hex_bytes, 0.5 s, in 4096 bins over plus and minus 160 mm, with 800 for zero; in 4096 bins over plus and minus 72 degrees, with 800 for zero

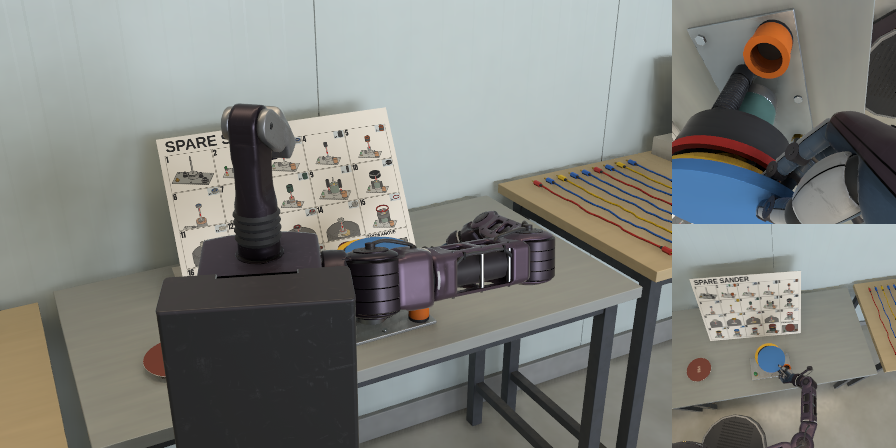R 122 775 1494, -90 -1 43, -11 97 -22, 6, tips 14 26 105, 23 43 106, 6 47 105, -8 36 47, -19 35 43. Base. Camera 952, -1 42 91, 100 4 0

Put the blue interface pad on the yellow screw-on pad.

800800800800800800B917ED7C37FA7E78A87FD7F78788018027F58368047EF83C800800800
